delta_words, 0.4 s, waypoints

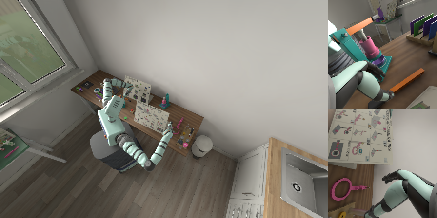R 113 1132 566, 52 82 23, -21 -14 97, 81, tips 13 -9 104, 18 87 105, 4 88 106. L -525 1308 1130, -26 94 24, 50 -9 86, 39, tips 13 -14 105, 18 -65 105, 3 -65 105. Base. Camera 1370, 1 82 58, 100 -2 0

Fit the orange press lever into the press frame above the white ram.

R right 0 tipaway 0 close 1t500500500i500500500m500500500 L left 11 down 41 away 11 close 11t500492499i500507500m500505500 B500501500
